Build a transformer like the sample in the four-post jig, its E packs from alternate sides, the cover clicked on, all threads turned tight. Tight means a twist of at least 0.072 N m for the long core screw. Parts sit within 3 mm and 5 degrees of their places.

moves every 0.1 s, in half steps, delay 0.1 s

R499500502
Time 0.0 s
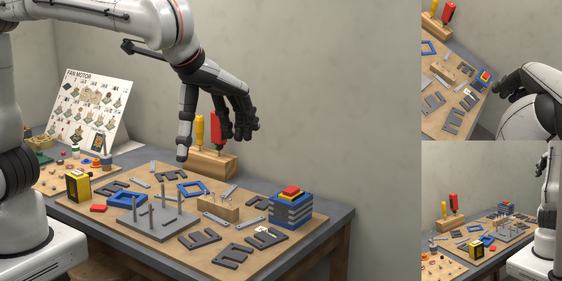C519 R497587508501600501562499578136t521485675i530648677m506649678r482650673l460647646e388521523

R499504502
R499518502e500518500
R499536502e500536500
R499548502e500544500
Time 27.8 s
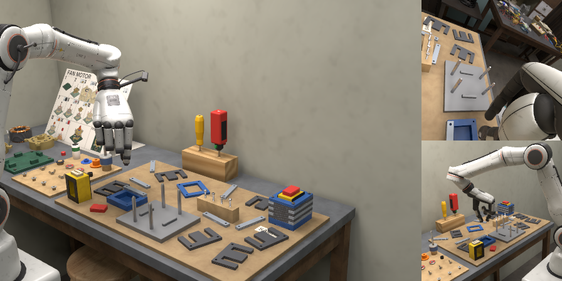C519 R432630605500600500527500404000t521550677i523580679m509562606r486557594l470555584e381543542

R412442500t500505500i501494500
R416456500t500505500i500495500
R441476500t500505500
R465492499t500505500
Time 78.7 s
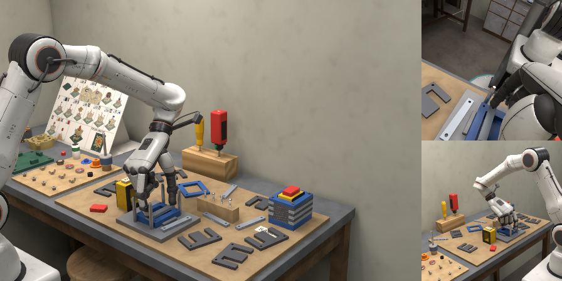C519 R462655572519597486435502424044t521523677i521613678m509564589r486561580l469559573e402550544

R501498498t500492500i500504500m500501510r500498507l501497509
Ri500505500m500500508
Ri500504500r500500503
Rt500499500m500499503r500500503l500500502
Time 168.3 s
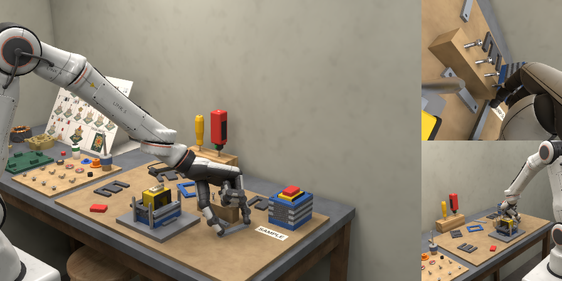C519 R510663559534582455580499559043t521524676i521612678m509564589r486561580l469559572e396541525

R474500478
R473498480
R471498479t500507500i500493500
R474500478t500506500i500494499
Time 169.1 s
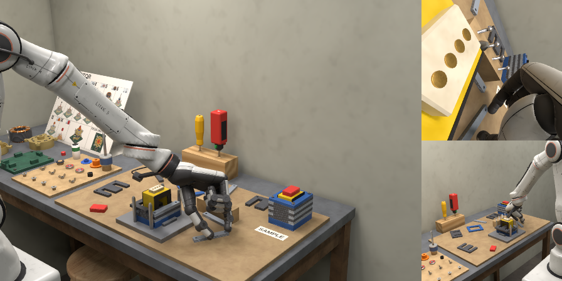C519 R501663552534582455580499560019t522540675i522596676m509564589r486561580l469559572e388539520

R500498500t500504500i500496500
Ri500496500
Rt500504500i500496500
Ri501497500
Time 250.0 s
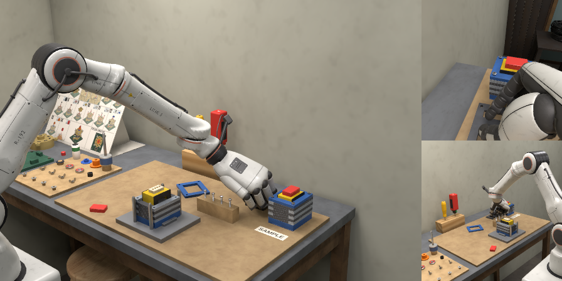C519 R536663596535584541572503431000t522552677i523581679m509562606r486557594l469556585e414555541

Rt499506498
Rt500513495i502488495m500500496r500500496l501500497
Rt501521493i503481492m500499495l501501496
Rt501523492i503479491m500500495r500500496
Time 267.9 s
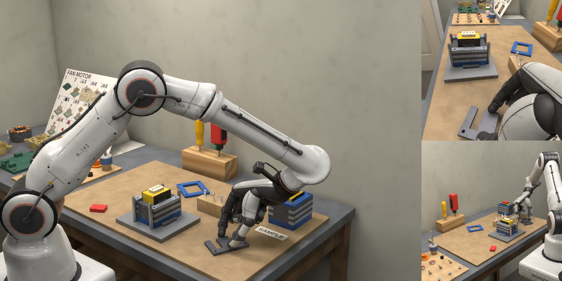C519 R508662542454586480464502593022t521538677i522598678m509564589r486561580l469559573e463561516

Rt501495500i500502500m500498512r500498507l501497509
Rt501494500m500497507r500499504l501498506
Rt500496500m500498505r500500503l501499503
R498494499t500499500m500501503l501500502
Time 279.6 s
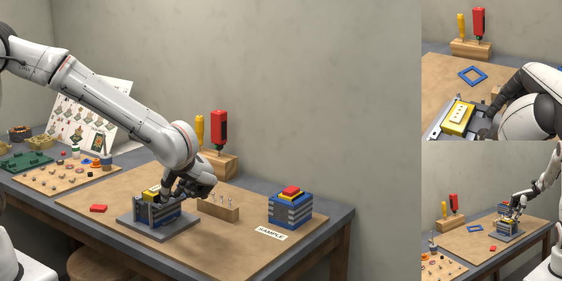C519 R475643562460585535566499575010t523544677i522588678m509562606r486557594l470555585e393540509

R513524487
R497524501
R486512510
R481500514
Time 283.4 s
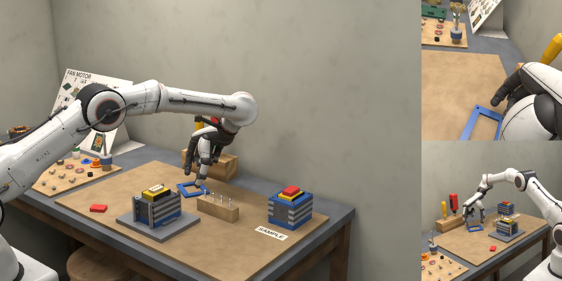C519 R483656626468594489466500594052t521516676i521616678m509562606r486557594l470555585e433581550

hold
R497506498
R496514499
R496520499
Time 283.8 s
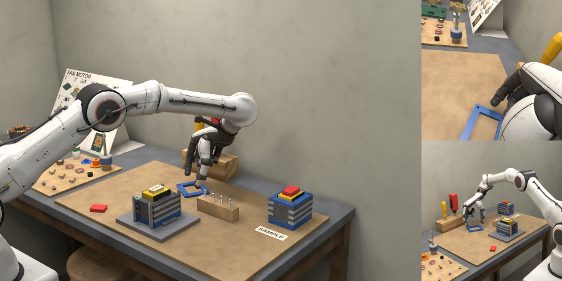C519 R483657626468594489466500594052t521516676i521616678m509562606r486557594l470555585e433581550

R498522499
R499520497
R499514497
R498506499
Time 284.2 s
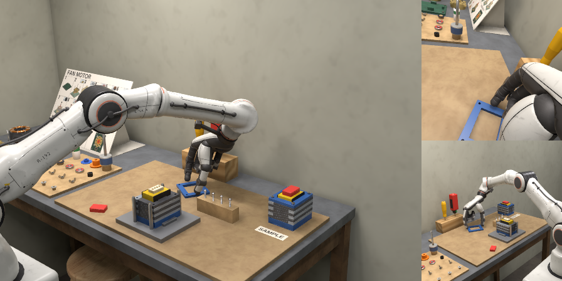C519 R483662626468594489466500594052t521516676i521616678m509562606r486557594l470555585e434582550

hold
hold
Rt500509500i500495500
hold
Ri500495500
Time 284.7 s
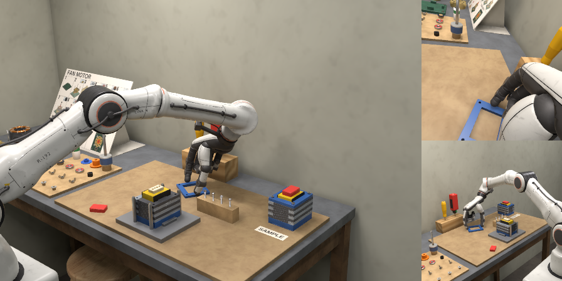C519 R483662626468594489466500594046t521520676i521614678m509562606r486557594l470555585e434582550

Rt500499500i500495500
Rt500503500i500496500m500500499
Rt501510499i501490499m500500496r500501496l500501497
Rt501518498i501484498m500499495r500500496l501500496
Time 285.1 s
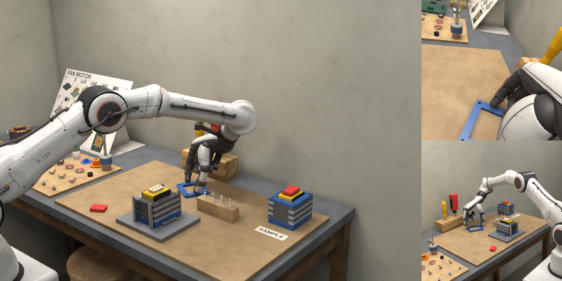C519 R483662627468594489466500594045t522521677i521612678m509562604r486557593l470556584e434582550

Rt501519497i502483498m500500495r500500496l501501496
Rm500500495r500500496l501501496
Ri501483498m500500496r500500496
Rm500500496r500501496l500501497
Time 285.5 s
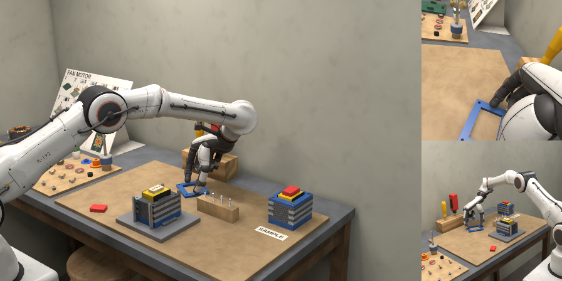C519 R483662626468594489466500594044t522522677i522612678m509562598r486557588l470557579e434582550

Rm500500496r500501496l500501497
Rm500500496r500501496l500501497
R498498499m500500496r499501496l500501497
R498494499
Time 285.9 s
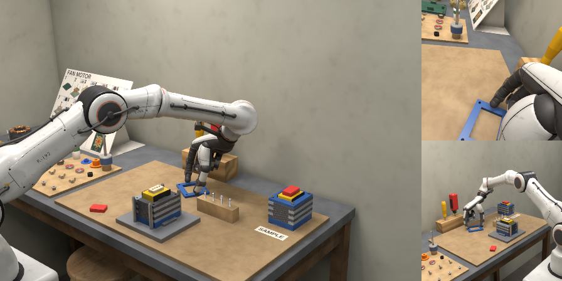C519 R483662626468594489466499594044t522522677i522612678m509562593r486558583l470558575e434582550

R497486493498502499500m500501497r499502498l500501498
R494476487498506499500
R489462473500516500500m500502498r500502498
R481444456500526500500
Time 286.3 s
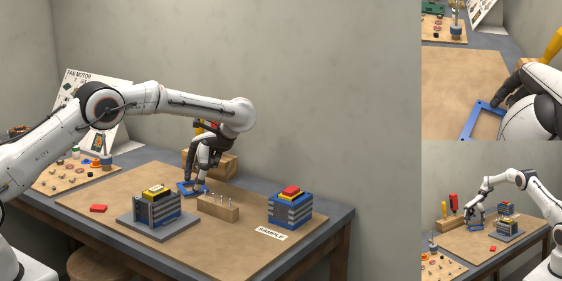C519 R482659625468594489470500595044t522522677i521612678m509563589r486560580l469559573e433579549

R478432443501530498500
R475428436500534500500
R473426432500538500500
R472424429500538500500
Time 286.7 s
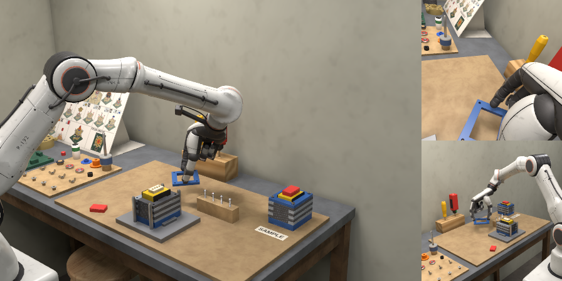C519 R477644611466594499497500600045t522522677i521612678m509564589r486561579l469559572e417555534

R468418424499542502500
R466418423499542502500
R465428418499544502500
R462454411497548501500
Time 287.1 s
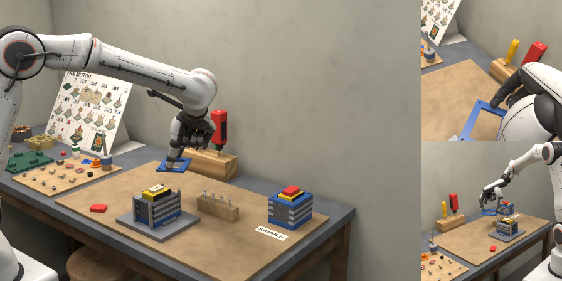C519 R471629597467594510526499597045t522522677i521613678m509564589r486561579l469559572e400543522

R460490407497550501500
R460534414499546502500
R466560428499538502500
R477552451497526501500
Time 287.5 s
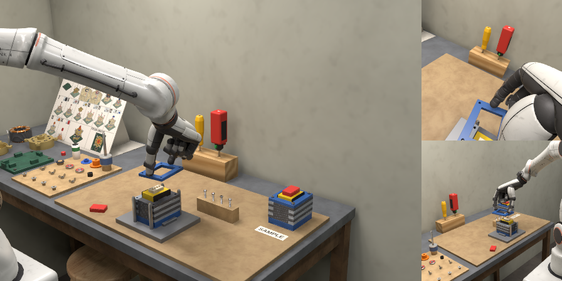C519 R462632577473593523562499579045t522522677i521612678m509564589r486561579l469559572e371536510

R489528476496512499500
hold
hold
hold
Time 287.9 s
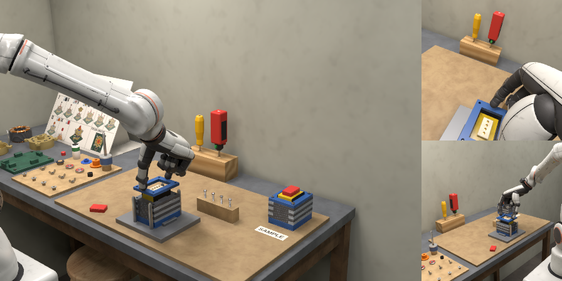C519 R461636574474594523566500575045t522522677i521612678m509564589r486561579l469559572e369536509

hold
hold
R498504499502500504500t501517498i502483498
R498510496504500505500t500515498i501485498
R498512496505500503500t501513499i501486499
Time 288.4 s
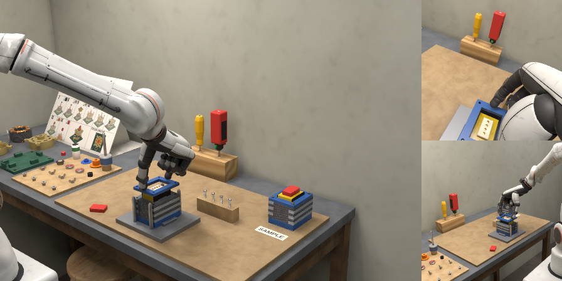C519 R461637574472593523566500575045t522522677i522612678m509564589r486561579l469559572e370536509

R498510499i501487499
R498512499t501512499i501488499
R500514500i501489499
R498514499t501511499
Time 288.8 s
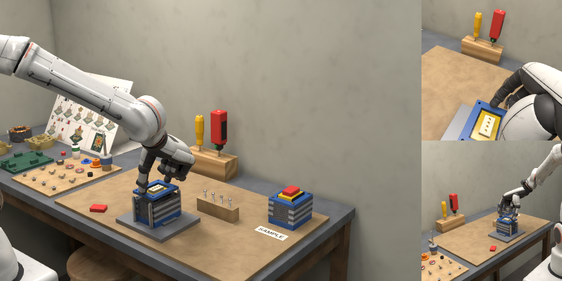C519 R461639574472593525566500575045t522522677i522612678m509564589r486561579l469559572e371536510

R498512499i501490499
R500506500
Rt500510499
R498500499
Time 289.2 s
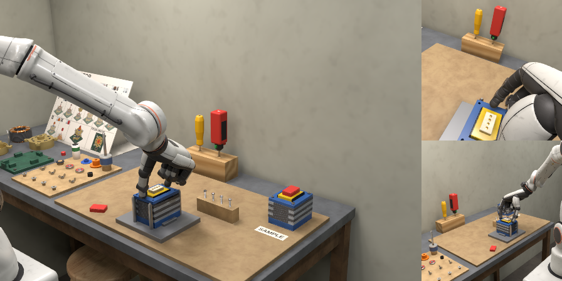C519 R461642574472593525566500575045t522522677i522612678m509564589r486561579l469559572e373536510

hold
hold
Rt500506499i500494499m500499504r500499502l501499502
Rt500498500i500501500m500497510r500497509l501498505
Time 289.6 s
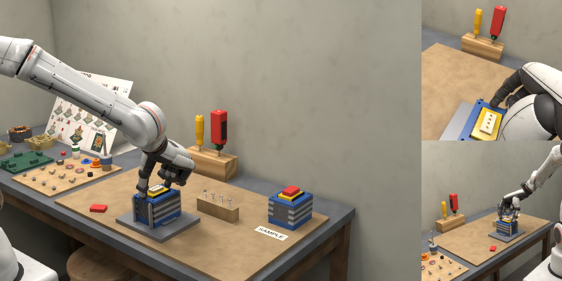C519 R461642574472593525566500575045t522522677i522613678m509564589r486561579l469559572e373536510

Rt500493500i500505500m500500511r500498508l502496508
Rt500492500i500506500m500500509r500499505l501498509
Rm500500508r500500503l500499506
Rr500500503
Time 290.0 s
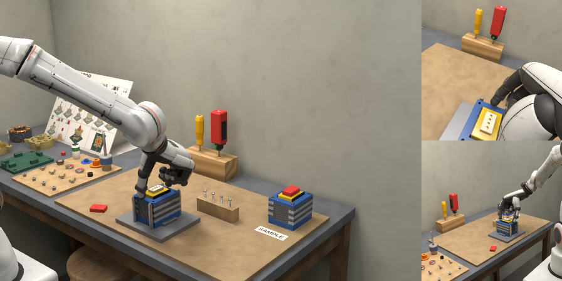C519 R461642574472593525566500575054t522515677i522618678m509562603r486558589l470556583e373536510

Rr500500503l500500502
R500496500r500500503
R500484500r500500503
R500474500r500499502
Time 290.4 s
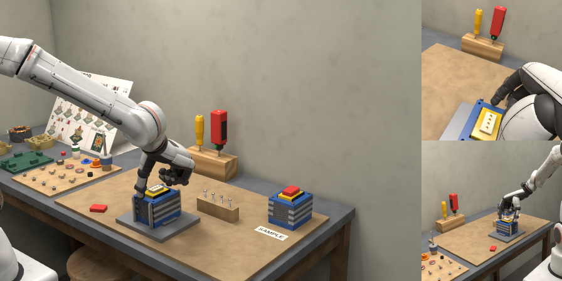C519 R461641574472593525566500575055t522514677i522619678m509562606r486558593l469556585e372536510

R500480500
hold
hold
hold
hold
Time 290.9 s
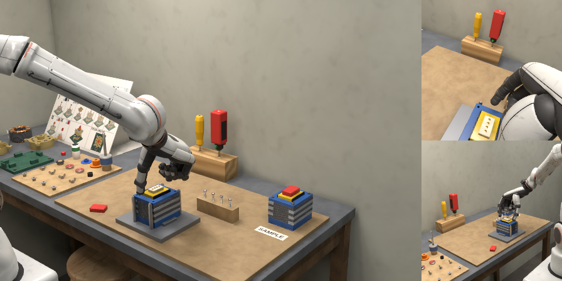C519 R461638574472593525566500575055t522514677i522619678m509562606r486557594l469556585e371536509

hold
hold
R498500499
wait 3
Rt500499500i500501500
Rt500493501i502509502m499501516
Rt500482501i506517502m498519548
Rt500476499i508524498m498551564
Rt500479497i509516498m501579549
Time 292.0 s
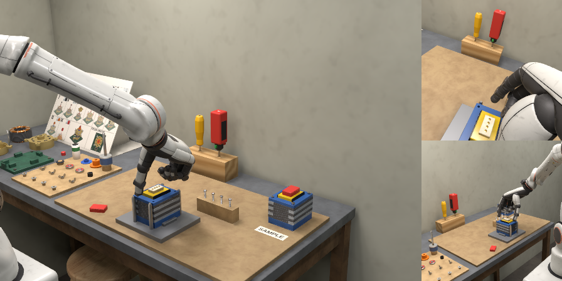C519 R461639574472593525566500575080t521501678i526633680m507571644r486557594l469556585e371536509

Ri506511498m502558520
Rm502536503
hold
hold
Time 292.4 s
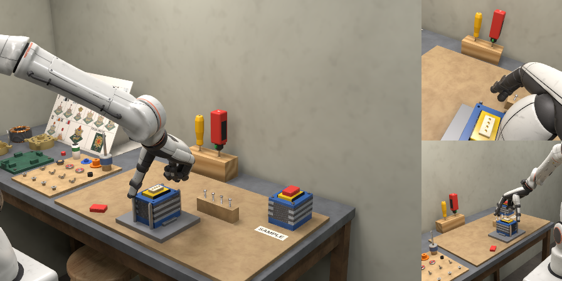C519 R461639574472593525566500575136t521485675i533647678m509642678r486557594l469556585e371536509

hold
hold
R498494499497506498500t500511502i500496500m500496500
R497488501495516497500t500516502i500491500m500490500
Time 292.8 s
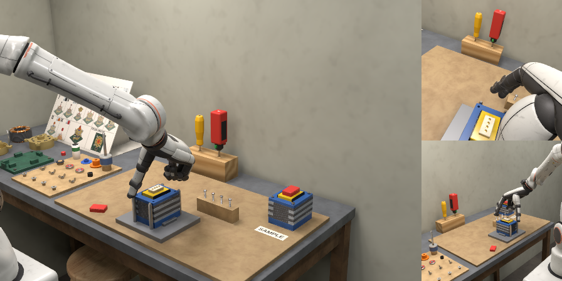C519 R461639574472593525566500575136t521485675i533646678m509649678r486557594l469556585e371536509

R494484501491528492500t500516501i501491500m500489500
R494484501488536490500t500512500i501495498m500489500
R493488500486536489500t500504500i500493499m500489500
R496492499488532490500t500504500i500490500m500489500
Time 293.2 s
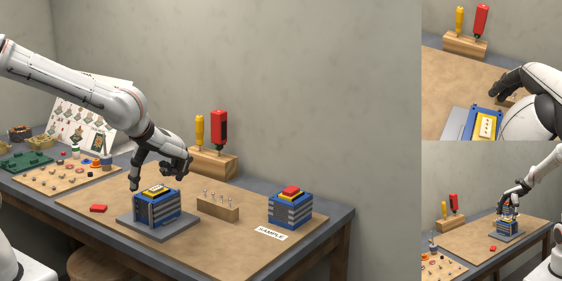C519 R460636574483596523583501556107t522505677i534633678m509633678r486557594l469556585e357537505

R497494501488530492500t500514500i500496501m500497500r500500499l501500499
R498496503490528493500t500503500i500499500m500499500r499500500l501500500
R498498503490524493500t500506500i500496500m500495499l500500499
R498500503489524495500t501519499i499486500m500485499r500501497l500501497
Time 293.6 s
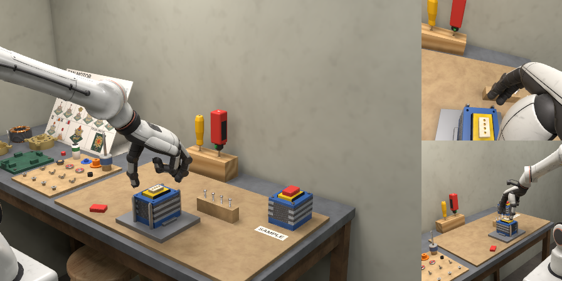C519 R460635574491598519592501539095t522512677i534628678m509628678r486557593l470556584e352538501

R498498503489526495500t500496500i500499500m500499500r500500501l500500501
R498498503488526497500l501499501
R499498502487528498500r500500502
R501498503485534497500
